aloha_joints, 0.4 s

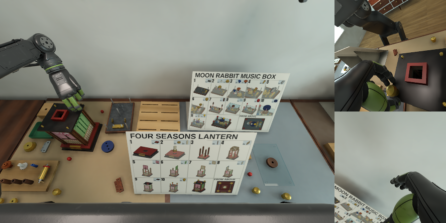R joints 116 48 -73 83 82 -98 32, 530 -290 571, -1 0 -100, 100 0 -1, 96, tips 15 -12 123, 21 106 124, 4 106 125, -13 107 122, -28 104 102. L joints 89 49 -104 58 123 -104 -137, 459 378 213, 1 -1 -100, 82 58 0, 33, tips 16 -22 125, 24 -71 126, 6 -71 125, -10 -42 59, -22 -41 54. Torso joints 474. Base. Head 0 55. Camera 97 0 682, 57 0 -82, 0 -100 0
[1.557, 0.859, -1.823, 1.009, 2.148, -1.813, -2.391, 0.35, 0.016, -0.022, 0.125, 0.024, -0.071, 0.126, 0.006, -0.071, 0.125, -0.010, -0.042, 0.059, -0.022, -0.041, 0.054, 2.022, 0.845, -1.271, 1.440, 1.424, -1.707, 0.564, 1.00, 0.015, -0.012, 0.123, 0.021, 0.106, 0.124, 0.004, 0.106, 0.125, -0.013, 0.107, 0.122, -0.028, 0.104, 0.102, 0.474, 0.000, 0.000, 0.000, 0.001, 0.960]

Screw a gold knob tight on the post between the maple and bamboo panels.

[1.544, 0.949, -1.789, 1.064, 2.236, -1.682, -2.131, 0.34, 0.016, -0.023, 0.125, 0.024, -0.070, 0.126, 0.006, -0.071, 0.125, -0.010, -0.041, 0.065, -0.021, -0.039, 0.059, 2.022, 0.844, -1.271, 1.436, 1.424, -1.707, 0.562, 1.00, 0.015, -0.012, 0.123, 0.021, 0.106, 0.124, 0.004, 0.106, 0.125, -0.013, 0.107, 0.122, -0.028, 0.104, 0.102, 0.474, 0.000, 0.000, 0.000, -0.002, 0.958]
